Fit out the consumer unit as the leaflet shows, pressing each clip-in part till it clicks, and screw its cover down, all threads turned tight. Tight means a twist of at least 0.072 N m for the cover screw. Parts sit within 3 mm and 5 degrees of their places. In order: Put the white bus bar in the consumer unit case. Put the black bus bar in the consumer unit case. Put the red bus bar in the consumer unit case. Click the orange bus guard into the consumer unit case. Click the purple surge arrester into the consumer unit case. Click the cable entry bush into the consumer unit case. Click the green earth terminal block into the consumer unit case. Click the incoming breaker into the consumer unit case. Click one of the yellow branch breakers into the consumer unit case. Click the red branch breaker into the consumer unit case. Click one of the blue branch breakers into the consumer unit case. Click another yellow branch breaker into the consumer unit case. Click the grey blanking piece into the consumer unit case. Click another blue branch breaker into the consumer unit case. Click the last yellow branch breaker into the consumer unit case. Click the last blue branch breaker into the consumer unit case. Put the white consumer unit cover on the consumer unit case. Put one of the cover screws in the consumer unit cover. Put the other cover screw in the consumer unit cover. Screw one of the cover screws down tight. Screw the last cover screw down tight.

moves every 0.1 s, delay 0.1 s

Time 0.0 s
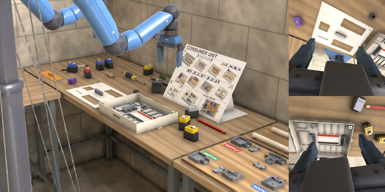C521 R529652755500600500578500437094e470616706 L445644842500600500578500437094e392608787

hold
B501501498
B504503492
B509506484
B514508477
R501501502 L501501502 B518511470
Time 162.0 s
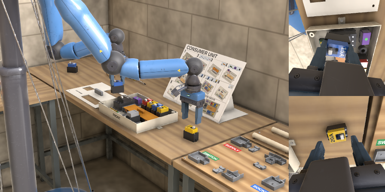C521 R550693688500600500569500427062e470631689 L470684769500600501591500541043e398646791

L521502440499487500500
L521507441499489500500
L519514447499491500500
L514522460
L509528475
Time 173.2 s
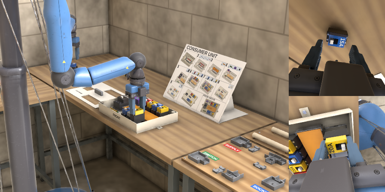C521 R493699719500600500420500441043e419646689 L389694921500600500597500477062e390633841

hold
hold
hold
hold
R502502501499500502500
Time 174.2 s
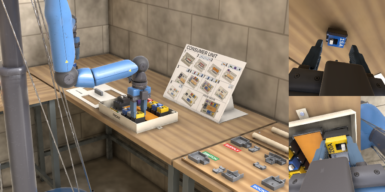C521 R493702719497600498420496441043e421646690 L389694921500600500597500477062e390633841

R499508499502500498500
R499511499502500497500
R499514500
R499516500
hold
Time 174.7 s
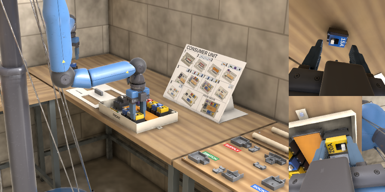C521 R493703719500600500420500441043e420646690 L389694921500600500597500477062e390632841

hold
R499511500
R499506500
R499501500
R499497500
hold
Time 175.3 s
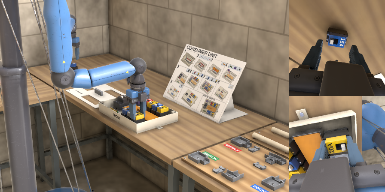C521 R493703719500600500420500441043e419646689 L389694921500600500597500477062e390633841

hold
hold
R499497501500500500511
hold
hold
hold
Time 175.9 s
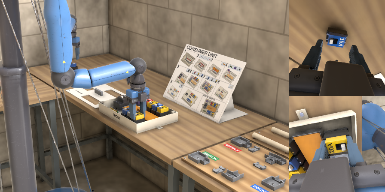C521 R493703719500600500420500441043e419646689 L390694921500600500597500477062e390633841

hold
R499498500
R500498499 L500502500
R500489497 L500511499
R501480492500503500500 L500521499
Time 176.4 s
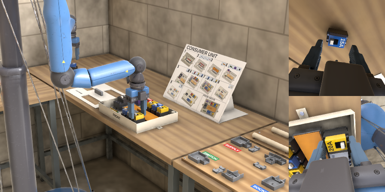C521 R493700719500600500420500441054e419646689 L389696921500600500597500477062e390633841

R501476475500510500500 L500524500500501500500
R500477458500516500500 L499521501
R500481449500519500500 L499511500
R501485445500521500500 L500502499
R501487443500522500500
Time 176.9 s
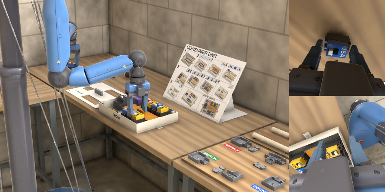C521 R494688696500600501406501467054e415646690 L389705921500600500597500477062e390632842

R501489443499521500500
R501489445499520500500 L500500500
R501489450499519500500
R500492461499515501500
R500495473499510501500
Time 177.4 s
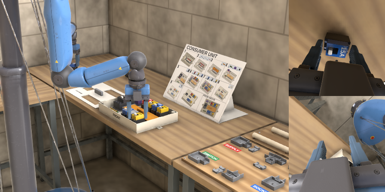C521 R494683669500600501400500502054e420646690 L389705921500600500597500476062e390632842

R501497486499505500500
hold
hold
hold
L500500500500500500460
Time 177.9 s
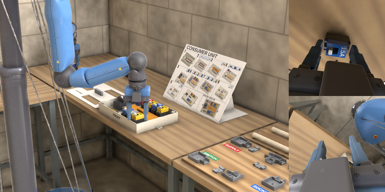C521 R494682665500600500400500507054e421646690 L389705921500600500597500476062e390632842

L500500500500500500460
L500500500500500500460
hold
L500499500500500500460
L500499500500500500460
L500500500500500500490
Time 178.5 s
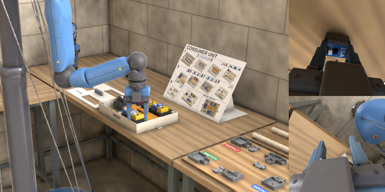C521 R494682665500600500400500507054e421646690 L389705921500600500597500476043e390632842

L500500500500500500490
L500499500500500500490
L500498500
L500490500
L500478500
L504466493500499500500
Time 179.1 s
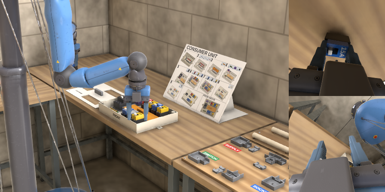C521 R494682666500600500400500507054e421646690 L389701921500600500597500477043e390632841

L511456481
L519461466500497500500
L526475453500494500500
L531489445499492500500
L532497443499491500500
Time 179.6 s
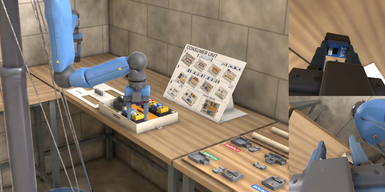C521 R494682665500600500400500507054e421646690 L399683904500600501599500483043e393641823

L532500443499491499500
L533501443499491499500
L533501443499491500500
L532500443499491500500
L532500443500491499500
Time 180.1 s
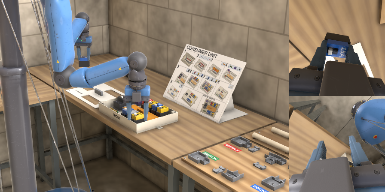C521 R494682666500600500400500507054e421646690 L417683873499600501600501500043e392646798

L532501443500491499500
L532501442499492500500
L531501442499492500500
L530501442499491499500
L529501442499491499500
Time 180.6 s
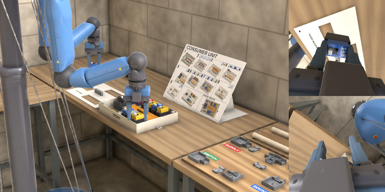C521 R494682665500600500400500507054e421646690 L435683841499600501599501516043e381645785

L528500441499491499500
L526500439499491499500
L525501439499491499500
L525501439499491500500
L524501439499491500500
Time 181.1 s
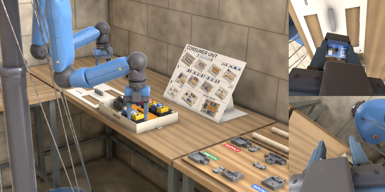C521 R494682665500600500400500507054e421646690 L450683809500600501594500533043e375645791

L524501439499491500500
L524500438499491500500
L524500438499491499500
L524501438499491499500
L524501438499491500500
